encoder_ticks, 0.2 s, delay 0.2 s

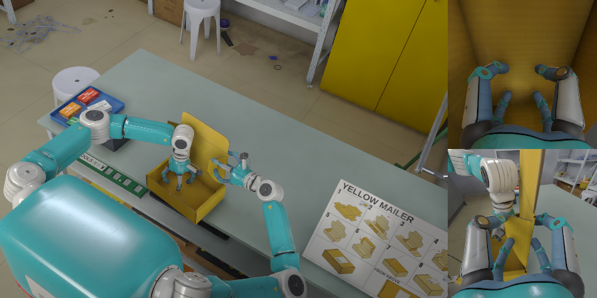R joints 48 43 -33 96 -67 45 -93, 530 -69 975, 20 96 -21, 64 -29 -71, 54, tips 0 -38 124, 30 0 123, 0 30 123, -29 0 123. L joints 81 28 -72 78 -93 90 -77, 483 74 818, -11 1 -99, -78 -62 8, 58, tips 0 35 123, 37 0 124, 0 -36 123, -36 0 123. Torso joints 365. Base. Camera -315 -502 2072, 61 31 -73, 53 -84 9
2598,2543,1667,3137,1289,2558,994,54,0,-38,124,30,0,123,0,30,123,-29,0,123,2967,2369,1230,2937,995,3070,1177,58,0,35,123,37,0,124,0,-36,123,-36,0,123,365,0,0,2048

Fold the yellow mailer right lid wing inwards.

2543,2597,1730,3145,1351,2616,942,48,0,-31,123,30,0,123,0,29,123,-29,0,123,2959,2360,1223,2920,999,3072,1164,64,0,35,123,38,0,125,0,-41,125,-36,0,123,365,0,0,2048
